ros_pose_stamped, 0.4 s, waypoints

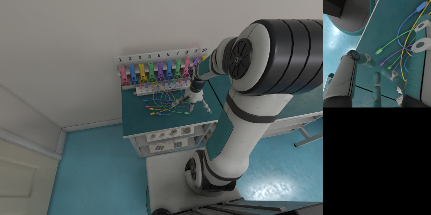R 438 -76 98, 0 -1 -100, 93 -37 0, 21, tips 0 -19 133, 112 -36 129, 11 15 133, -11 15 133, -113 -36 129. Base. Head -10 56. Camera 12 174 756, 55 -10 -83, -17 -99 0
pose: {position: {x: 0.4375, y: -0.0759, z: 0.0980}, orientation: {x: 0.828, y: 0.561, z: -0.003, w: 0.004}}
gripper: {position: 0.0214}
thumb: {thumb_x: 0.0000, thumb_y: -0.0190, thumb_z: 0.1327}
index: {index_x: 0.1125, index_y: -0.0363, index_z: 0.1293}
middle: {middle_x: 0.0109, middle_y: 0.0151, middle_z: 0.1331}
ring: {ring_x: -0.0109, ring_y: 0.0149, ring_z: 0.1330}
little: {little_x: -0.1126, little_y: -0.0364, little_z: 0.1295}
base: {forward: 0.0000, left: 0.0000, turn_left: 0.000}
head: {pan: -0.172, tilt: 0.973}

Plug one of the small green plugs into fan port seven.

pose: {position: {x: 0.4335, y: -0.0735, z: 0.0602}, orientation: {x: 0.825, y: 0.566, z: -0.003, w: 0.002}}
gripper: {position: 0.0217}
thumb: {thumb_x: 0.0000, thumb_y: -0.0195, thumb_z: 0.1321}
index: {index_x: 0.1125, index_y: -0.0363, index_z: 0.1292}
middle: {middle_x: 0.0109, middle_y: 0.0150, middle_z: 0.1332}
ring: {ring_x: -0.0109, ring_y: 0.0151, ring_z: 0.1331}
little: {little_x: -0.1119, little_y: -0.0365, little_z: 0.1297}
base: {forward: 0.0000, left: 0.0001, turn_left: 0.000}
